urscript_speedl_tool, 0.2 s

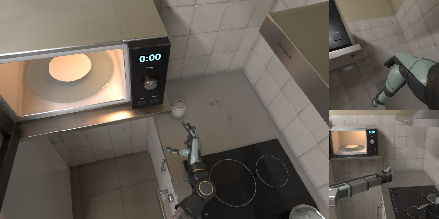R 119 843 443, -66 35 66, 53 -41 74, 96, tips 15 -12 123, 23 106 124, 7 106 125, -10 40 66. Camera 1045, 7 83 56, 100 -8 0

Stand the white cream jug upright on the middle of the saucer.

speedl(in_tool([-0.170, 0.145, 0.088, -0.03, 0.22, 0.46]), a=5)
rq_move(0)
set_thumb([0.000, 0.000, 0.000])
set_index([0.000, 0.000, 0.000])
set_middle([0.000, 0.000, 0.000])
set_ring([0.000, 0.000, 0.000])
